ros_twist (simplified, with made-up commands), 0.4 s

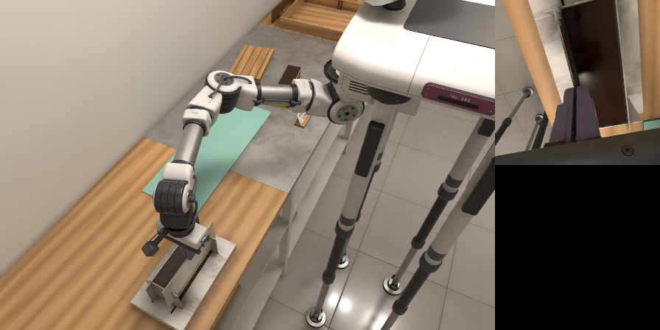R 411 570 146, -1 0 -100, 100 0 -1, 2. Base. Camera 46 905 984, 33 -58 -74, -88 -47 -2

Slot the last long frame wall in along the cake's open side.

twist: {linear: {x: 0.002, y: 0.001, z: -0.023}, angular: {x: -0.01, y: 0.01, z: 0.00}}
gripper: {position: 0.000}
cmd_vel: {linear: {x: 0.000, y: 0.000}, angular: {z: 0.000}}
